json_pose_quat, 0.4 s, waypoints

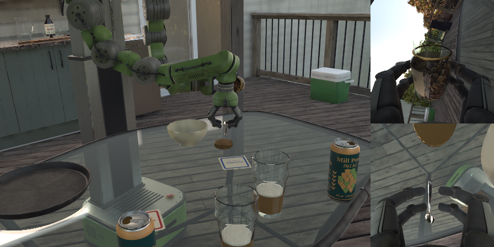R 556 21 28, -7 3 -100, -83 -56 4, 22, tips 18 -19 131, 18 19 130, -18 19 130, -18 -19 131. L 498 197 151, 81 59 -5, 11 -22 -97, 66, tips 19 41 146, 18 -41 146, -18 -42 146, -18 40 146. Camera 1283 -1107 518, -60 73 -33, 78 62 -5
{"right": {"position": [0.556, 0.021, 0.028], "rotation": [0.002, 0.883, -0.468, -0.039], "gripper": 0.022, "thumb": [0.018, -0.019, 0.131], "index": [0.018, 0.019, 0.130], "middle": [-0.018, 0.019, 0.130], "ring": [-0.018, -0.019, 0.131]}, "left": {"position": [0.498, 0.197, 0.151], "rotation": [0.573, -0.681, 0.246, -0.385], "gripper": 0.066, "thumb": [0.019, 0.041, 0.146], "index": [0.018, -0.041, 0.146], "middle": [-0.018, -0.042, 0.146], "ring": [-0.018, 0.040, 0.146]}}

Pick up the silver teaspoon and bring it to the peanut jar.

{"right": {"position": [0.556, 0.021, 0.032], "rotation": [-0.019, 0.883, -0.467, -0.038], "thumb": [0.018, -0.019, 0.130], "ring": [-0.018, -0.019, 0.130]}, "left": {"gripper": 0.051, "thumb": [0.019, 0.002, 0.134], "index": [0.018, 0.010, 0.127], "middle": [-0.018, 0.010, 0.127], "ring": [-0.018, -0.009, 0.128]}}
